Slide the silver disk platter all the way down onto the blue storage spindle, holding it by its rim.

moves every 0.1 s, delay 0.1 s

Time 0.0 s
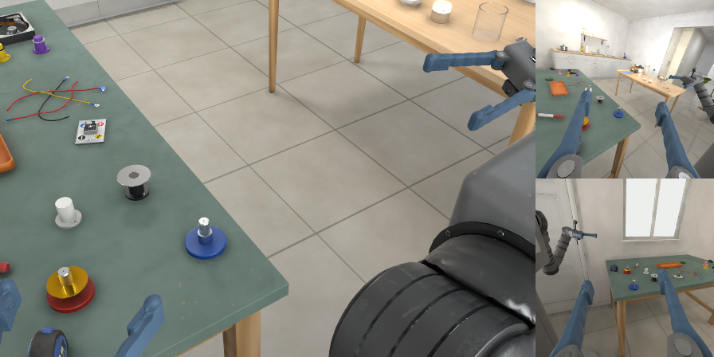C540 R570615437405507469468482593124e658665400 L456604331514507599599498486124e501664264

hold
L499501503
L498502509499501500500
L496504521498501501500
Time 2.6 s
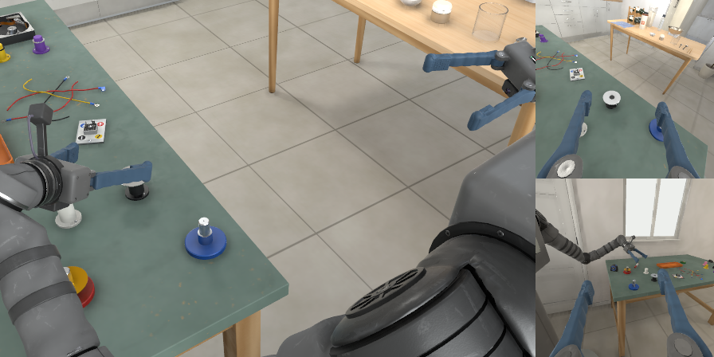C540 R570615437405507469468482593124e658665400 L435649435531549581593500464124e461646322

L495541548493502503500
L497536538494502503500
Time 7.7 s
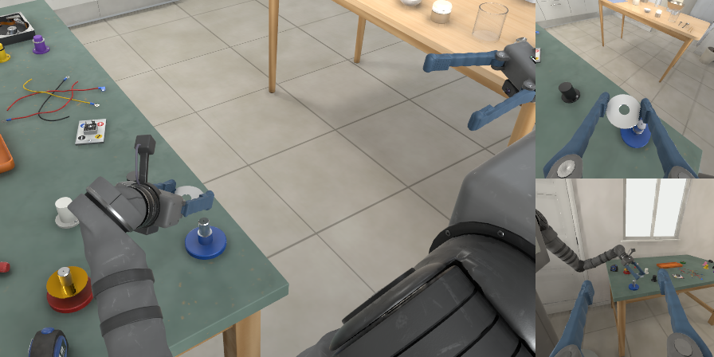C540 R570615437405507469468482593124e658665400 L469668431531557576592501462060e478662309

L518512484e512508482
L509511492e508505491
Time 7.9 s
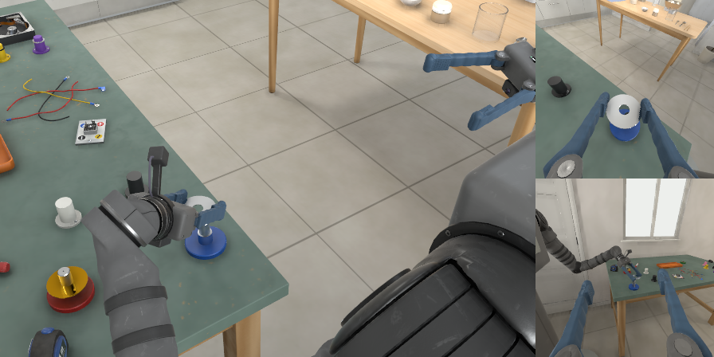C540 R570615437405507469468482593124e658665400 L473670427532557576592500461060e480664306

L503509497
L501507499
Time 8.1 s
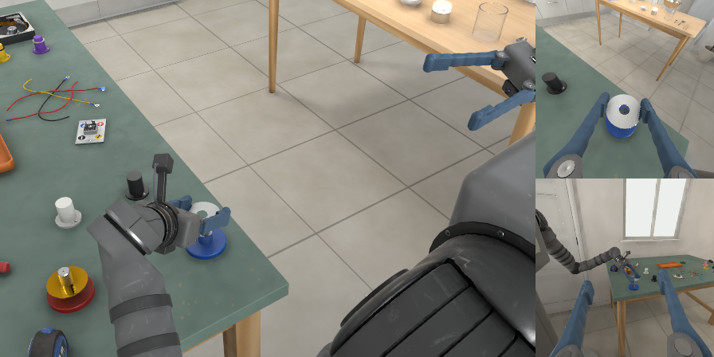C540 R570615437405507469468482593124e658665400 L474671427532557576592500461060e481664305

L500505500
hold
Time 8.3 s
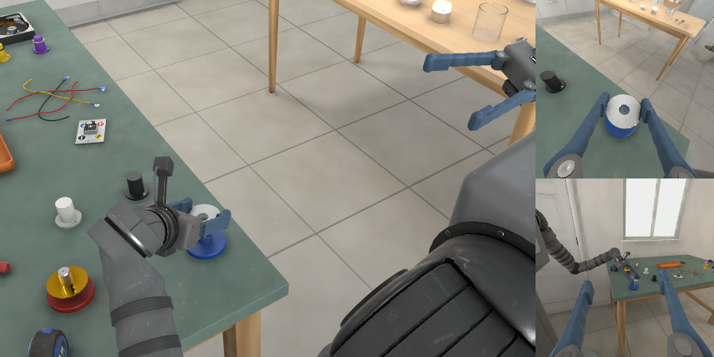C540 R570615437405507469468482593124e658665400 L474672427532557576592500461060e482665305

hold
hold
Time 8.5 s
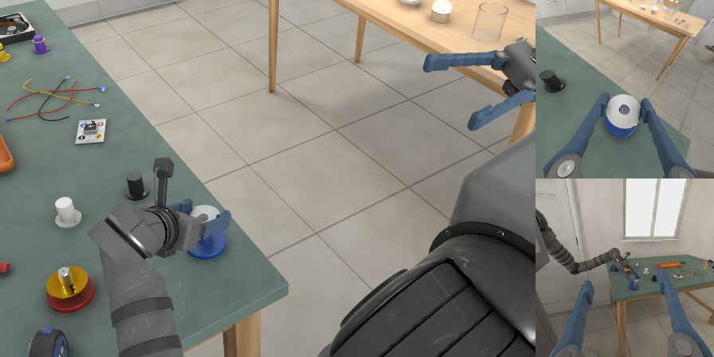C540 R570615437405507469468482593124e658665400 L474672427532557576592500461060e482665305

L501501500
L501502501
L501503501
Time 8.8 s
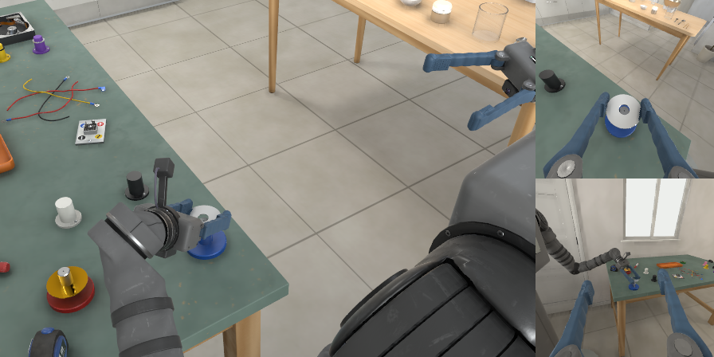C540 R570615437405507469468482593124e658665400 L474673427532557576592500461060e482665305

L501505500
L500506500
